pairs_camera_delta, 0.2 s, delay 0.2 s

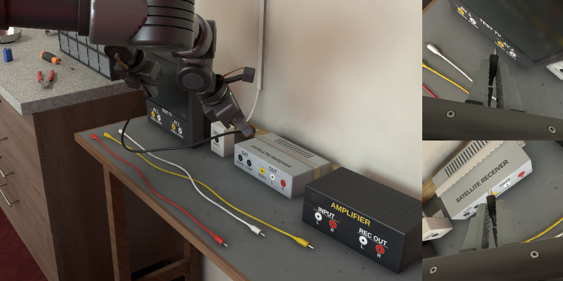R 79 -28 1199, 54 56 63, 25 61 -76, 10. L -162 -132 1416, 23 48 84, 90 22 -38, 10. Camera 656, 0 -91 -42

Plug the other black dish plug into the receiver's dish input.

R: position x=-46 y=+2 z=+54 rotation rx=+13.0 ry=-18.0 rz=-2.4 grip=-10 | L: position x=+74 y=+52 z=-58 rotation rx=+1.2 ry=+20.7 rz=+11.8 grip=-10
